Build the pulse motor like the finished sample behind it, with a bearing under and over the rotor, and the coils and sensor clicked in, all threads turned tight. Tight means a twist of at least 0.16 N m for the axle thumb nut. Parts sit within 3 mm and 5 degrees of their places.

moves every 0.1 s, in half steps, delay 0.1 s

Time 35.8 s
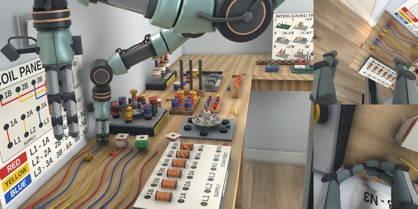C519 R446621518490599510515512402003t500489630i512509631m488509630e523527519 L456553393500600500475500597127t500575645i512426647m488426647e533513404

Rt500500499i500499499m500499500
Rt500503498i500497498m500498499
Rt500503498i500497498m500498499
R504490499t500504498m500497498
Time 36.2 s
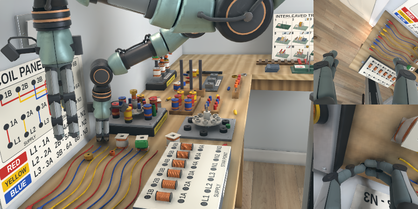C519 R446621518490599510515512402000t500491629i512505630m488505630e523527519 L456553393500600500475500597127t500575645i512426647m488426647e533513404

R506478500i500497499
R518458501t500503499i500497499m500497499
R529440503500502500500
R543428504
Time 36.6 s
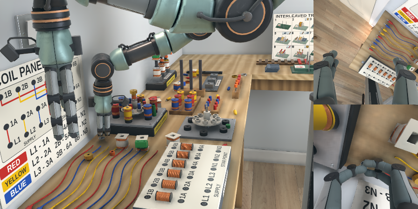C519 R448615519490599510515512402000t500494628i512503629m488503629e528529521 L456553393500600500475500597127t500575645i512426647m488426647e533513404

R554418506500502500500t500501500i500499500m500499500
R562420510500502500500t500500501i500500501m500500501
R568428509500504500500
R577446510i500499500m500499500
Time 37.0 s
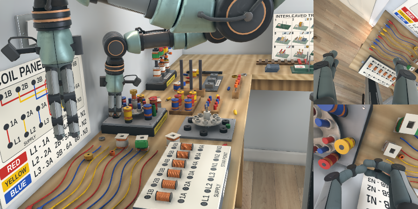C519 R460599520490599510513512402000t500494629i512503630m488504630e542534529 L456553393500600500475500597127t500575645i512426647m488426647e533513404

R588464510499502498500
R597482515499502498500t500501499
R603492515
R603498515500504500500
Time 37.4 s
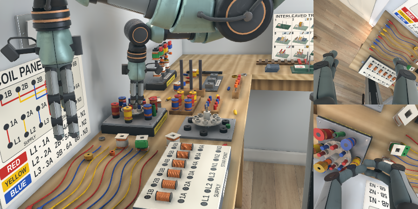C519 R478593523490599510512511401000t500493629i512503630m488503630e558534539 L456553393500600500475500597127t500575645i512426647m488426647e533513404

R605500514
R605500514
R605498514500502500500
R604498512
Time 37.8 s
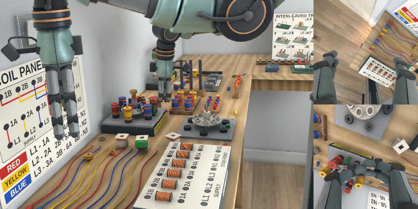C519 R500593526490599511510511401000t500493629i512503630m488503630e577528549 L456553393500600500475500597127t500575645i512426647m488426647e533512404

R605500514500504500500
R603500515
R600500514499502498500
R588504510499502498500
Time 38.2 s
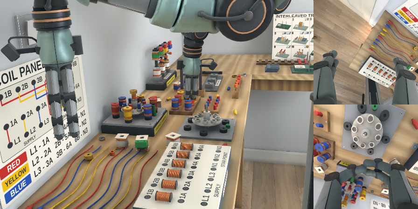C519 R522593530490599511508511401000t500493629i512503630m488503630e594517557 L456553393500600500475500597127t500575645i512426647m488426647e533512404

R568510507
R543512504
R525512503
hold
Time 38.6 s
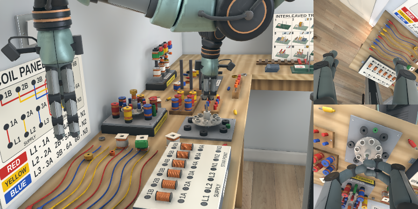C519 R534595531491599510507511401000t500493629i512503630m488503630e605508560 L456553393500600500475500597127t500575645i512426647m488426647e533512404

hold
hold
R500492500500502500500t500499500i500501500m500501500
R495486498500506500500t500494500i500507500m500507500
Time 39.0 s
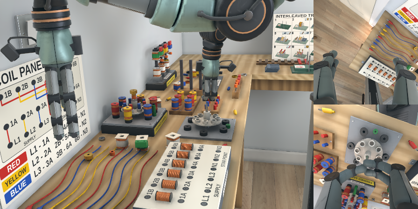C519 R535596531491599510507511401000t500493629i512503630m488503630e606508559 L456553393500600500475500597127t500575645i512426647m488426647e533512404

R479480496501510502500t500488501i500514500m500514500
R458478493499512503500t500488501i500515500m500515500
R434484490498514501500
R413492487498516501500t500496500
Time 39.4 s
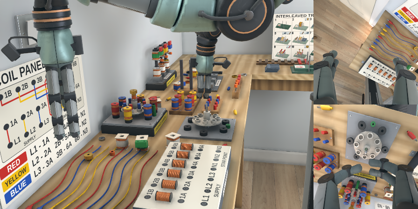C519 R528592531491599511499511401017t500482630i512516630m488516630e602509561 L456553393500600500475500597127t500575645i512426647m488426647e533512404

R403496485497518503500
R402496485497518503500
R402498485499518503500
R402498485499518503500
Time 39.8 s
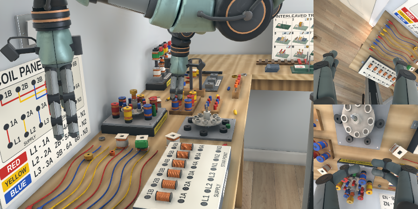C519 R507591528491599510486509401023t500480630i512520630m488520630e586521556 L456553393500600500475500597127t500575645i512426647m488426647e533512404

R399496484497518503500
R401496484497518503500
R399498484500518504500
R400498486500518504500
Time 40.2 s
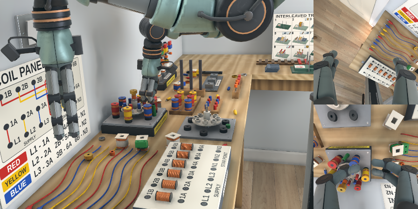C519 R485591524491599509473506404023t500479630i512520630m488520630e568531546 L456553393500600500475500597127t500575645i512426647m488426647e533512404

R403502485500518504500
R406508486500518504500
R415524487497518503500
R423542490498518505500
